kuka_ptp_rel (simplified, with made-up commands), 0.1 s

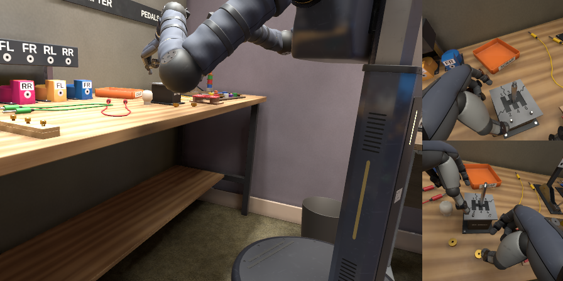R joints 72 6 -87 106 33 -84 107, 466 147 856, 1 35 -94, 100 -3 1, 17, tips 15 24 124, 15 69 125, 6 43 70, -10 41 62, -22 40 56. L joints 21 39 -14 120 33 -82 64, 549 239 865, 18 -42 -89, -91 -41 0, 53, tips 15 0 124, 15 -93 125, 6 -43 74, -10 -40 66, -21 -39 59. Torso joints 609. Base. Camera -368 846 882, 71 -67 -22, -67 -74 7

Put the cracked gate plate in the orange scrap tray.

R: PTP_REL {A1 -0.49, A2 3.36, A3 1.51, A4 0.81, A5 1.41, A6 4.94, A7 -2.78}
R: GRIP(16.6)
R: SET_middle({middle_x 0.0, middle_y 1.0, middle_z 1.4})
R: SET_ring({ring_x 0.1, ring_y -0.4, ring_z 2.7})
R: SET_little({little_x -0.4, little_y 0.1, little_z 2.1})
L: PTP_REL {A1 0.62, A2 -1.25, A3 -1.28, A4 -0.82, A5 -1.40, A6 0.13, A7 0.27}
L: GRIP(52.4)
